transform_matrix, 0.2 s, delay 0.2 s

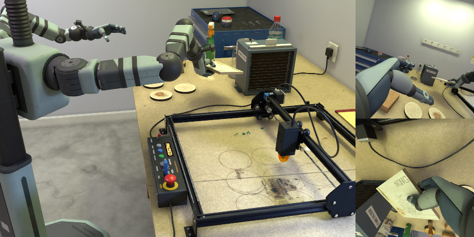R 634 -392 166, 96 -16 -23, -22 6 -97, 5, tips 15 35 102, 19 52 105, 4 53 105, -10 53 102. L 573 91 240, -8 -98 -19, -93 14 -33, 81, tips 13 10 103, 18 -89 104, 3 -89 105, -11 -90 102. Camera -631 -1115 696, 72 51 -47, 58 -81 0
right matrix: -0.171 -0.224 0.960 0.634 -0.985 0.057 -0.162 -0.392 -0.019 -0.973 -0.230 0.166; gripper: 0.005; thumb: 0.015 0.035 0.102; index: 0.019 0.052 0.105; middle: 0.004 0.053 0.105; ring: -0.010 0.053 0.102
left matrix: -0.346 -0.935 -0.080 0.573 -0.156 0.141 -0.978 0.091 0.925 -0.326 -0.195 0.240; gripper: 0.081; thumb: 0.013 0.010 0.103; index: 0.018 -0.089 0.104; middle: 0.003 -0.089 0.105; ring: -0.011 -0.090 0.102

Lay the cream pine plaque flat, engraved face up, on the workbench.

right matrix: -0.438 -0.321 0.840 0.680 -0.899 0.172 -0.403 -0.366 -0.015 -0.931 -0.364 0.122; gripper: 0.000; thumb: 0.017 0.056 0.091; index: 0.017 0.036 0.099; middle: 0.004 0.045 0.101; ring: -0.010 0.051 0.102
left matrix: -0.348 -0.934 -0.080 0.573 -0.155 0.142 -0.978 0.092 0.925 -0.328 -0.194 0.240
